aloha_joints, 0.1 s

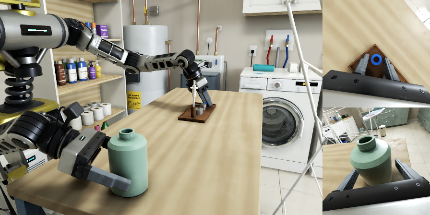R joints 13 4 11 98 -142 52 -36, 587 -238 45, 88 30 -37, 32 -95 0, 101. L joints 51 37 -42 71 -150 81 55, 611 377 30, 39 29 -87, 60 -80 0, 41. Torso joints 430. Camera 812 -598 293, -38 88 -28, 92 39 -1
[0.896, 0.641, -0.730, 1.233, -2.616, 1.422, 0.963, 0.37, 0.219, 0.067, 0.195, 1.711, -2.486, 0.908, -0.636, 0.92, 0.430]

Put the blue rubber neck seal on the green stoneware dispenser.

[0.896, 0.642, -0.729, 1.234, -2.615, 1.422, 0.962, 0.37, 0.221, 0.060, 0.194, 1.707, -2.500, 0.901, -0.630, 0.95, 0.430]
